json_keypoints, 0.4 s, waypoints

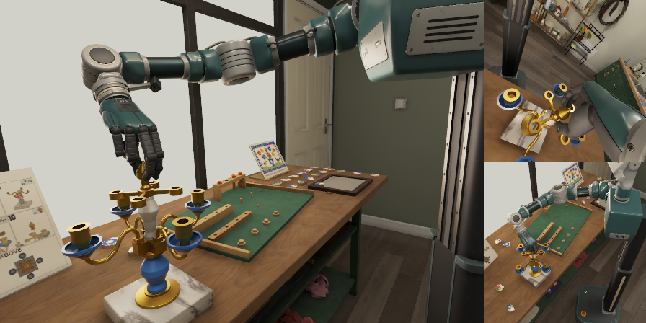R 524 106 295, 0 0 -100, -83 56 0, 37, tips 15 21 125, 23 73 125, 6 73 125, -10 40 66, -22 39 59. Base. Camera 248 553 399, 19 -96 -19, -98 -18 -4
{"arm": {"points": [524.1, 106.2, 414.6, 547.8, 90.5, 294.5, 500.3, 122.3, 294.6], "thumb": [14.9, 20.5, 124.5], "index": [23.5, 72.8, 125.2], "middle": [6.0, 72.7, 125.1], "ring": [-9.9, 40.4, 65.9], "little": [-21.6, 39.0, 59.3]}, "base": [0.0, 0.0, 0.000]}

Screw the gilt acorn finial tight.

{"arm": {"points": [524.1, 106.6, 414.4, 536.6, 98.3, 294.4, 512.1, 114.8, 294.4], "thumb": [14.9, 31.3, 124.1], "index": [23.6, 64.3, 125.3], "middle": [6.0, 63.5, 124.9], "ring": [-9.9, 40.5, 66.0], "little": [-21.0, 39.7, 58.7]}}
